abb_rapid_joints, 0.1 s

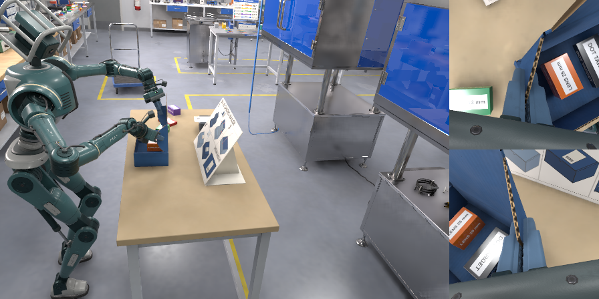R joints 54 64 -60 119 58 -41 20, 520 -175 985, 66 50 -56, 61 -79 1, 2. L joints 84 39 -80 97 78 -69 15, 552 99 993, 35 -33 -88, -69 -72 -1, 2. Torso joints 391. Base. Camera 409 -1531 1686, 26 84 -48, 96 -26 7
T_ROB_R: MoveAbsJ [53.6,63.6,-59.8,119.3,57.8,-40.9,20.5], vmax, fine, tool0;
T_ROB_R: g_MoveTo 2.0;
T_ROB_L: MoveAbsJ [83.5,38.9,-79.7,97.2,78.4,-69.0,14.5], vmax, fine, tool0;
T_ROB_L: g_MoveTo 2.0;
Set_torso [391.5];
Set_base [0.0,0.0,0.0];

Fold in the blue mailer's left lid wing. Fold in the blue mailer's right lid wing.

T_ROB_R: MoveAbsJ [49.3,57.9,-57.7,125.8,34.5,-55.3,45.4], vmax, fine, tool0;
T_ROB_R: g_MoveTo 0.5;
T_ROB_L: MoveAbsJ [84.2,37.1,-81.2,101.5,69.6,-72.0,35.2], vmax, fine, tool0;
T_ROB_L: g_MoveTo 0.0;
Set_base [-0.1,-0.1,0.0];
